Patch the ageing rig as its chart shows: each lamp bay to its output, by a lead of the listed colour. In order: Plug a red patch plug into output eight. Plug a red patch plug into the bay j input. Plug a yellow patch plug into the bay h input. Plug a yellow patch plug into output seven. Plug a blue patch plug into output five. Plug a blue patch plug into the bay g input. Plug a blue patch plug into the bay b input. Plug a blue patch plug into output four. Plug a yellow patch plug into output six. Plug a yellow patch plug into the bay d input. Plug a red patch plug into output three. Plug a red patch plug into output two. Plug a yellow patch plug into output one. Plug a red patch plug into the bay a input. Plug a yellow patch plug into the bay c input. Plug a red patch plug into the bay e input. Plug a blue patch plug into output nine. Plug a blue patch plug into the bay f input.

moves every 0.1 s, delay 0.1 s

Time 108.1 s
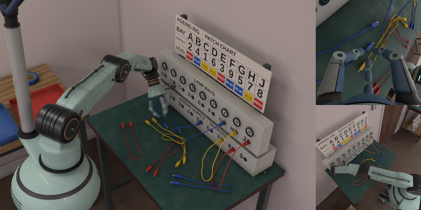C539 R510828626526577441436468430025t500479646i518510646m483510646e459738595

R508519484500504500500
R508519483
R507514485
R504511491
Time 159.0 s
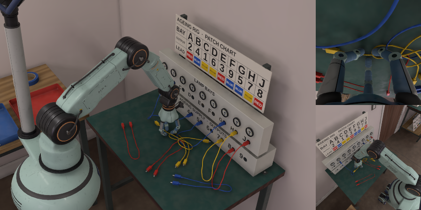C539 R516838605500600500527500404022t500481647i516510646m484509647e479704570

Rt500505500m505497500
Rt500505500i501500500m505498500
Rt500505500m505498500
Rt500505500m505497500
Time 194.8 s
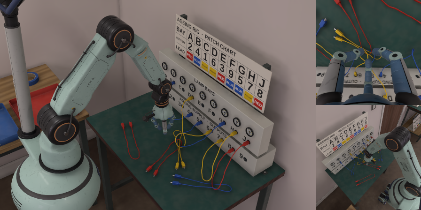C539 R510809576505600501486500599025t500480647i517510646m482510646e467672549

R493512483489473513500
R493513483490473514500
R493513484491473514500
R493513485492473515500
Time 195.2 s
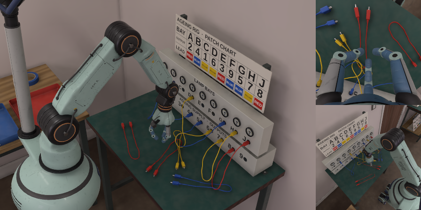C539 R507814568489598485447507584025t500480647i517510646m482510646e473678551

R494513485493474517500
R494513486493475518500
R494513487494475518500
R494513488495475519500
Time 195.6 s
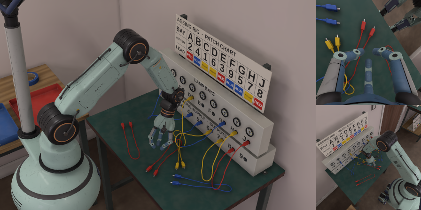C539 R503820561473591467418496556025t500480647i517510646m482510646e479688555

R494513490496477519500
R495512491497480517500
R494513491498485514500
R493514491498489510500
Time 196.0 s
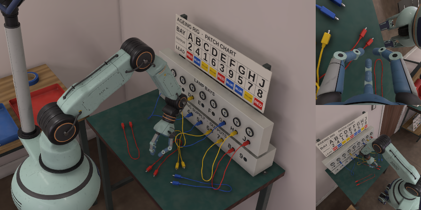C539 R501825556463580452408474528025t500480647i517510646m482510646e484699560

R496509494499494505500
hold
R500500499500500500500
hold
R499502499
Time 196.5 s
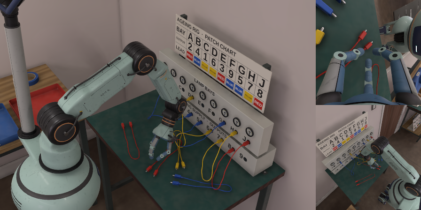C539 R499828554461577449408468521025t500480647i517510646m482510646e486704561

R495512493500502500500
R491521487500503500500
R490520486500502500500
R491514488
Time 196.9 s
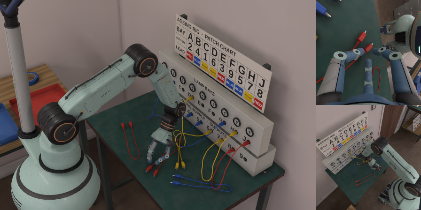C539 R497833551460576449408468524025t500480647i517510646m482510646e488707561

R494511491
R497508496
R497508498t500497501
R497508498t500501502i496498500m502497501
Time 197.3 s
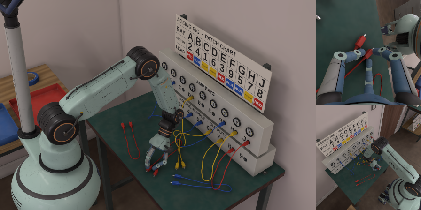C539 R495837547460577450408468524022t500483645i517510646m483512646e489709560

hold
R496507499500501501500i496498500m501496501
Rt500500502i496497500m502495500
Rt500501502i496497500m502495500
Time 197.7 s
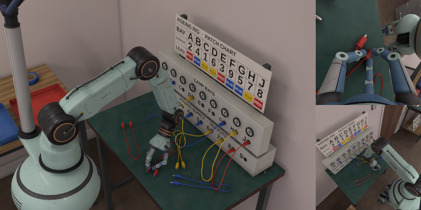C539 R495837547461577450408469524016t500486645i514508646m487511646e489709560

Rt500496502i496497500m498497500
Rt500496502i499500500m499497500
Rt500500501i495497497m503495498
Rt500502500i493497496m506494497
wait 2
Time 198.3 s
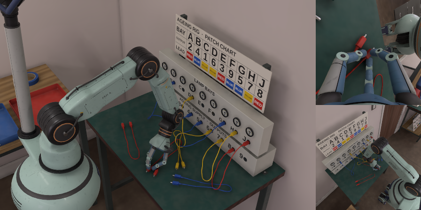C539 R495837547460577449408469524011t500487644i512506646m489509646e489709560

R496504499t500502500i492496496
R496500499t500503499i491495495m507493496
R496496499
R498491499t500506497i492496496m509493494
R500485499t500506498i499500500m508494496
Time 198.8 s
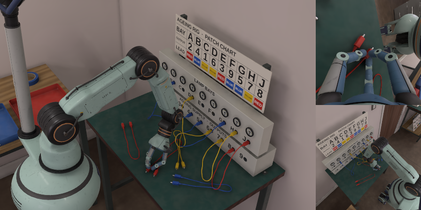C539 R494836547460577450408468525008t500486645i507503644m489508646e489708560

R500482500t500505498i503502502m506495496
R500488500m505494496
hold
Ri500499500m504493497
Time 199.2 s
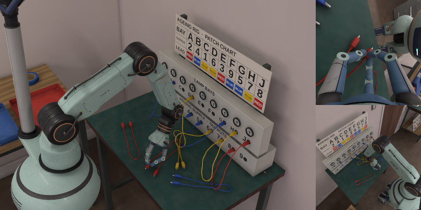C539 R494830547460577450408468525008t500487645i508504644m489509646e487703559

hold
R500499500t500506497i498498499m506492496
R499490500500502498500t500510495i493496496m511489492
R499481500501505495500i493496496m512488492
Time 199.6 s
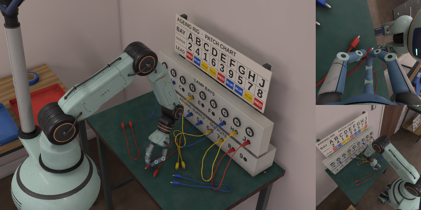C539 R494830547460577450409468525008t500487645i508503645m489509646e487703559

R500480501501510491500t499511494m512488491
R500483502501515488500t499511494i496498498m512487491
R500484505502519484500t499511494i497498499
R500485508503521483500
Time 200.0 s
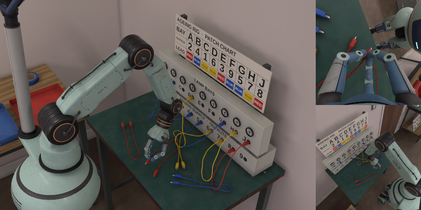C539 R494822548463582457410479538005t500487645i505502643m489508645e483692555

R501486511504523482500
R502487514505524482500
R502488517506524483500t499512494i498499499m512486491
R502490519507524484500
